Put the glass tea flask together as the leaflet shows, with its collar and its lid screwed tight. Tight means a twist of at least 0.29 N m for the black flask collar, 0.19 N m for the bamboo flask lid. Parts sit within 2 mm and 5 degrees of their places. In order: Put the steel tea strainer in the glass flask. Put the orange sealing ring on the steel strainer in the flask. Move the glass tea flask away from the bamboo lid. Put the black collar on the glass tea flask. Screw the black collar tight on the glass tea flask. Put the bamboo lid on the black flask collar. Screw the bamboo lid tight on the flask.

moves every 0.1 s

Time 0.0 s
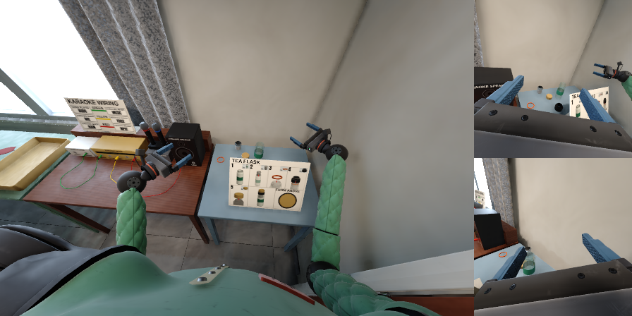C548 R584640419445507583577465553110e580684262 L440628371559507581581496441110e420686218

R500498499 L500499499
R500498499 B500502499
B501509495
B502517489
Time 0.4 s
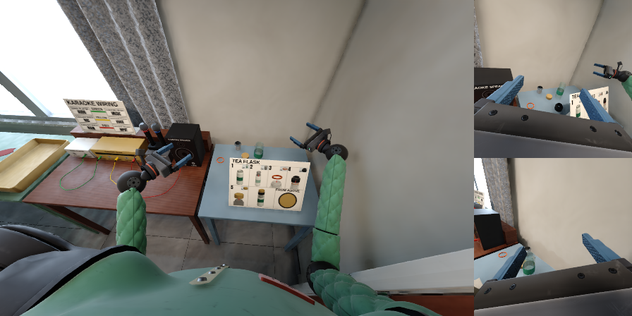C548 R583640419445507583577465553110e579684263 L440627371559507581581497441110e419686218

B502526483
L496500500 B503534479
B504541475
B505546472
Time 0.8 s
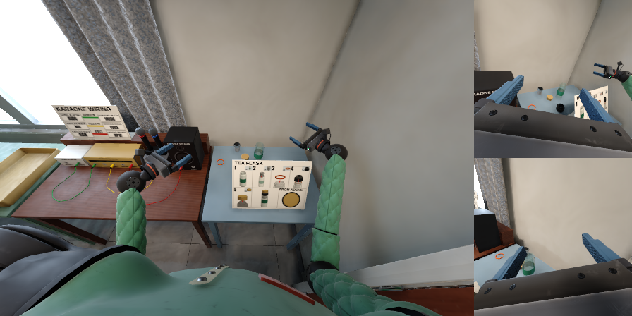C548 R583640420445507583577465553110e581684263 L440628371559507581581496441110e422686217

B505552468
B506555466
B506558464
B506558464
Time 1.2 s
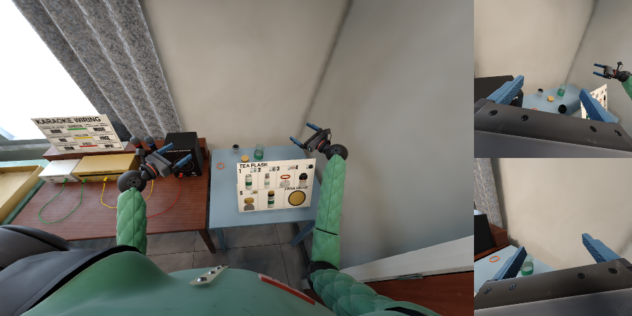C548 R584640419445507583577465553110e582684263 L440628371559507581581496441110e423686217

B506556465
B506554467
B506552469
B505546472
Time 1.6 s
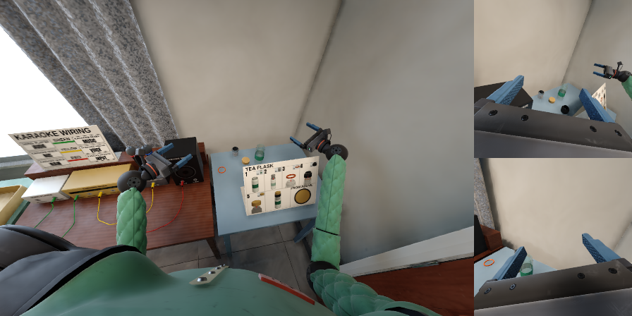C548 R584640419445507583577465553110e583684262 L441628371559507581581496441110e423686217

B504540475
B503534479
B502525485
B501517489
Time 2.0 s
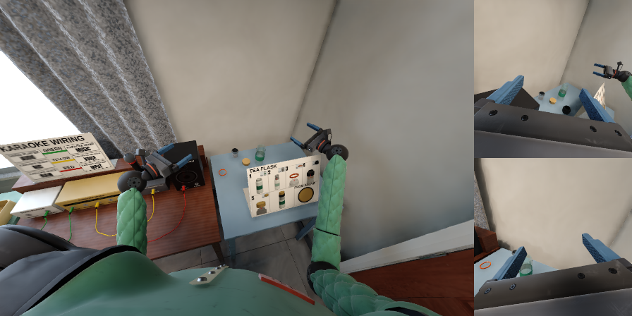C548 R585640419445507583577465553110e582684262 L441628371559507581581496441110e422686217

hold
hold
hold
hold
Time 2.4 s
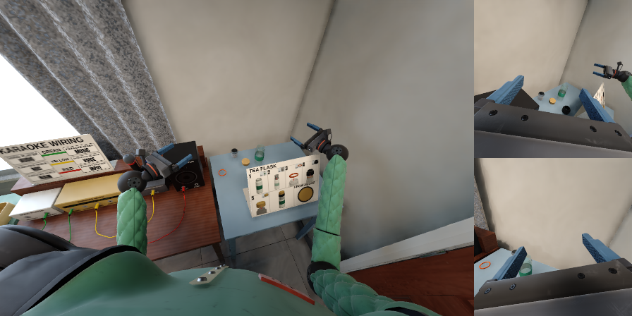C548 R584640419445507583577465553110e580684262 L441627371559507581581497441110e420686218

hold
R498498499 L506500511499499501464
L517501523498499502500
L527505535496498503500
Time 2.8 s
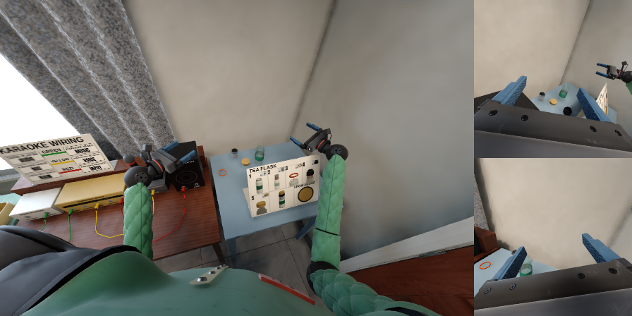C548 R584639419445507583577465553110e580684262 L445628378558510581582497442089e422688224

L534509543495497504500
R502499499 L537515546494496505500
L537522543494496505500
L536528541494496505500
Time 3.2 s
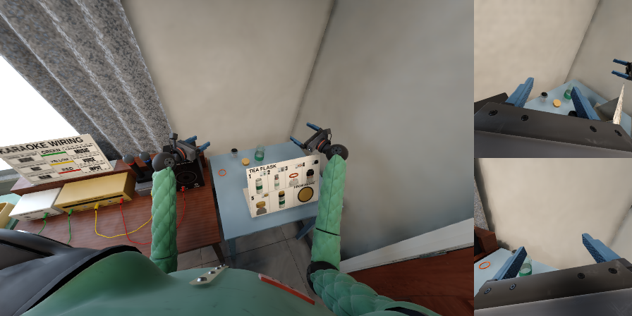C548 R584640419445507583577465553110e580684261 L461637398552521583585497447074e434691242

L534532538494496505500
L531535536493496505500
L531538537493496505500
L530539539492496505500e531496530
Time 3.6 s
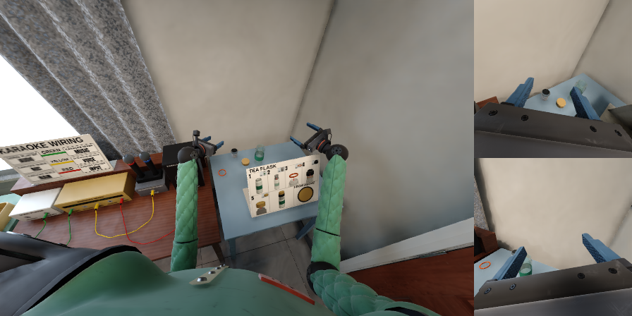C548 R584640419445507583577465553110e580684261 L474653415546532583588499452074e450690254

L529539540492496505500e528494533
L527539540492497505500e526493535
L525540539492498504500e524492535
L521543537493498504500e519492533
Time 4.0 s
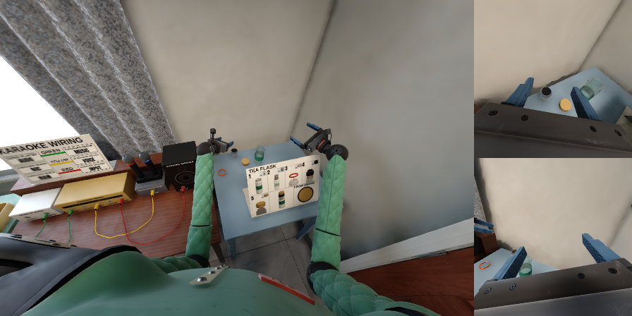C548 R584640418445507583577465553110e579684261 L486671432540545580589499455074e460688267

L519547535494498504500e514492531
L515549531496499503500e509492527
L513549527497499502500e506493524
L509546521497499501500e503494521
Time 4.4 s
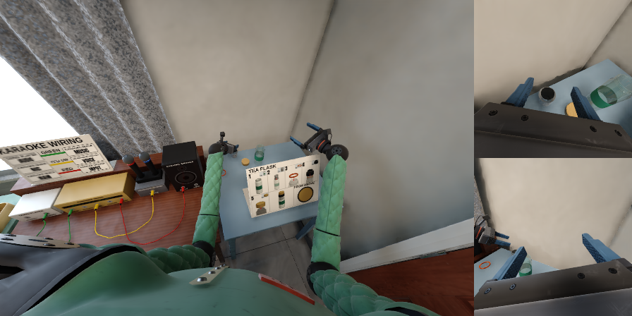C548 R584640418445507583577465553110e579684261 L493690445537550578590500457074e464685277

L506537515e501495517
L503526510e500496514
L502517505e500497510
L500509502e500498508
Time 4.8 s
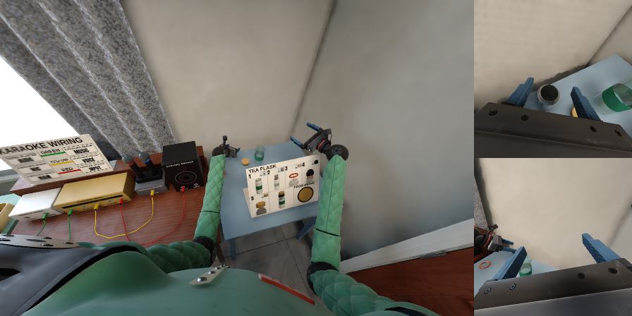C549 R584640418445507583577465553110e579684260 L495703450537552577590500457074e465684281

Le500498507
hold
L499499499
hold
hold
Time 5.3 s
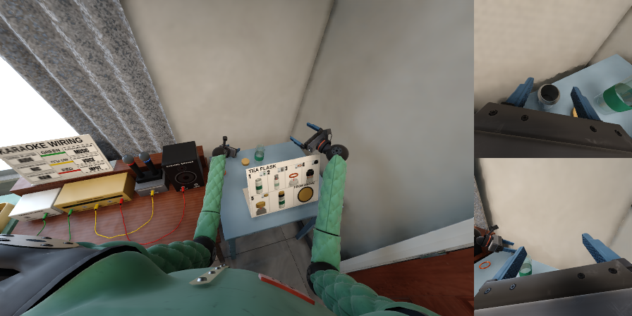C549 R584640418445507583577465553110e579684260 L495703450537552577590500457074e465684281

hold
hold
L499498499
L498497499
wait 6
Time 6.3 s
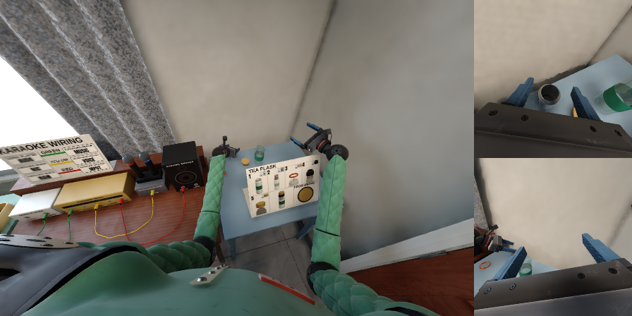C549 R584640418445507583577465553110e579684260 L495703450537552577590500457074e465684281

L500505501500499500500
L501512503
L502514504
L501513504
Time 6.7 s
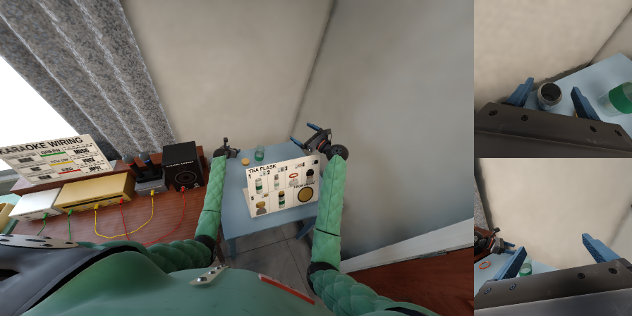C548 R584640418445507583577465553110e579684261 L495707451536552578591500458074e465683282

L501510503
L500507502499500500462e496498510
hold
L499500499
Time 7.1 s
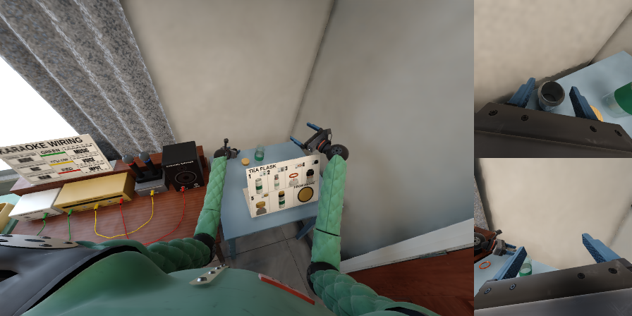C549 R584640418445507583577465553110e579684260 L496711453536553577591500458058e464683284

hold
hold
hold
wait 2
L500488499501502500500
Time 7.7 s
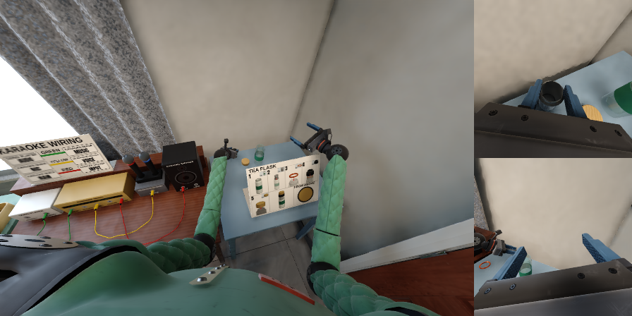C549 R584640418445507583577465553110e579684261 L496711453536553577591500458043e464683284

L503476498501504500500
L512465496500506500500
L521458493500509500500e497497511
L529455491501510500500e497496513
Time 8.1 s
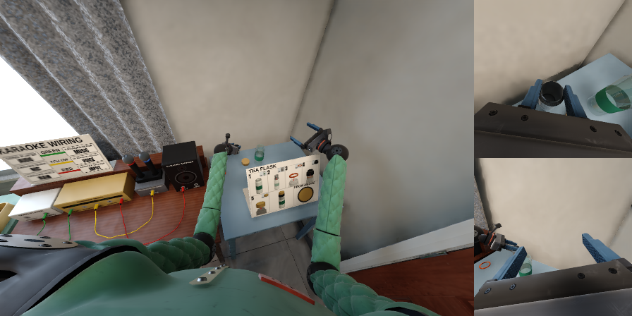C549 R584639418445507583577465553110e579684260 L501698451543552574587500450043e464683285

L532458490500510500500
L529465491500509500500
L523472492500507500500
L516481494500505499500
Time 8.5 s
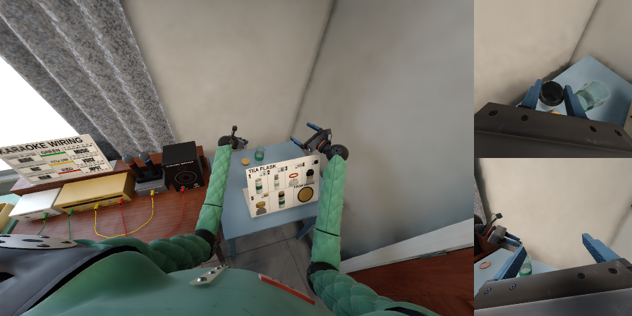C549 R584640418445507583577465553110e579684260 L514683447551552568580501440043e465681288

L510488496500503499500
L504493497
L501496498
hold
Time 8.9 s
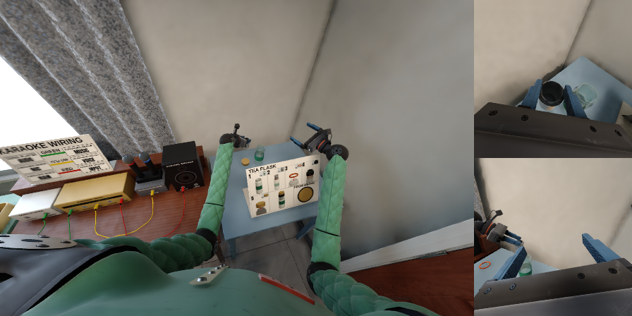C549 R584640418445507583577465553110e579684260 L517680446553552567578500437043e466681288

hold
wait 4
L506491497500503500500e497498509
L514484494500505500500e498496511
L523476491500507500500e502495513
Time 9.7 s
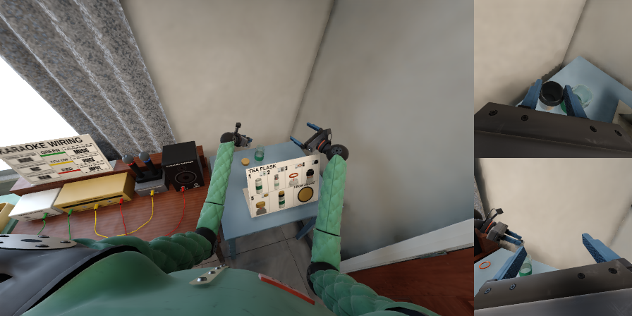C549 R584640418445507583577465553110e579684260 L520677445556552565576500435043e466681290

L529472488500510500500
L531473486500511500500
L531476485500512500500
L527485487500511500500
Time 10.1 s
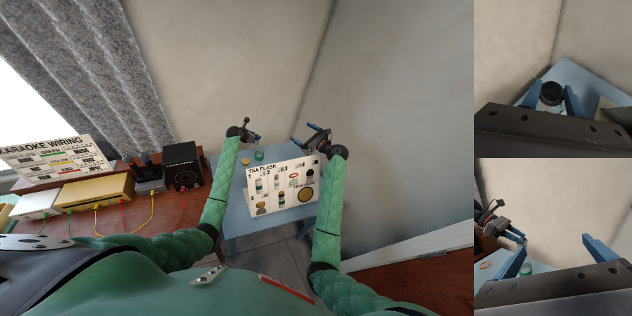C549 R584639418445507583577465553110e579684260 L532668441563552557567500425043e468679293

L522494489500511499500
L513507492500508499500
L506516495500505500500e494499505
L502520498500502500500e494500502
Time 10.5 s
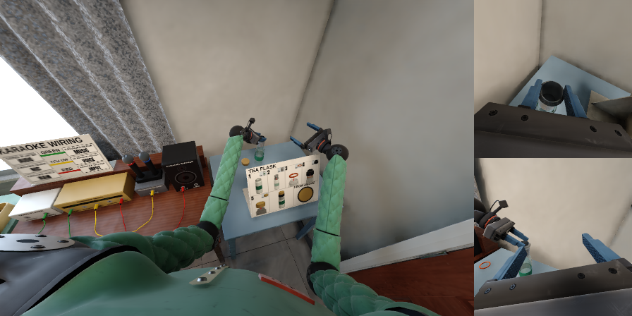C549 R583640418445507583577465553110e579684260 L540668437571552548556500417043e467678295

L499519499
L498518499
L499517499
L499517499
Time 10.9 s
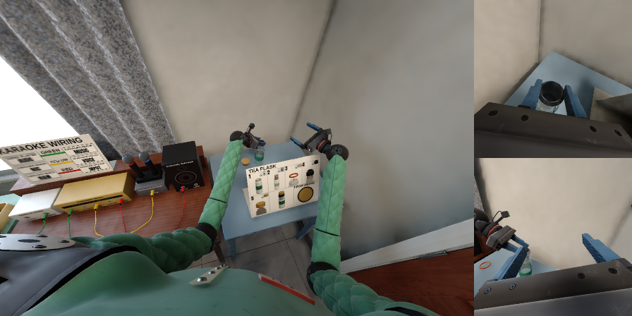C549 R584640418445507583577465553110e579684260 L541678437571552547555500416043e466679293

L499517499
L498514499
L498511499
L499506499
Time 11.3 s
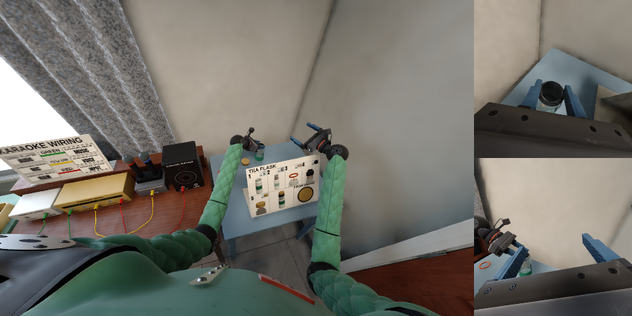C549 R583640418445507583577465553110e579684260 L540684437571552547555500417043e465680292

L499501499500500500524
hold
hold
hold
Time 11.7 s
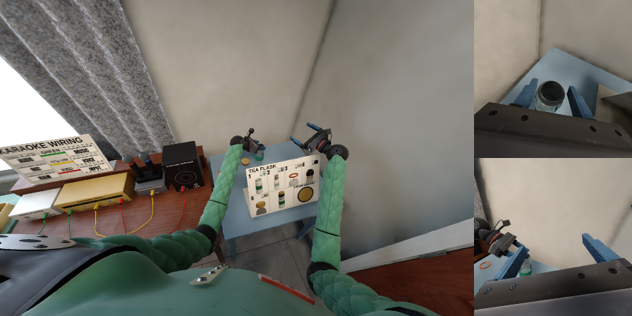C549 R584640418445507583577465553110e579684260 L540685437571552547555500417067e465680292

hold
hold
hold
hold
L495488497502501501518
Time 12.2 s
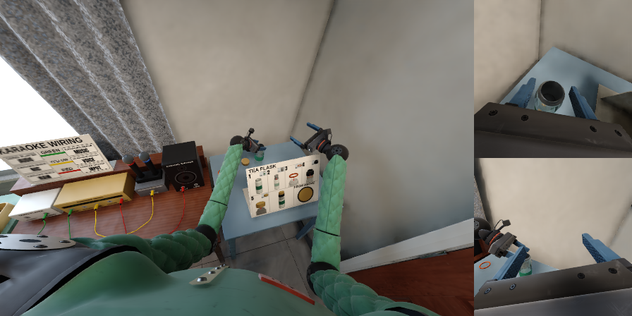C549 R583640418445507583577465553110e579684260 L540685437571552547555501416067e465680292

L491479494504502503500
L489479493511507509500e478500509
L489485493518513516500
L486490492523518522500
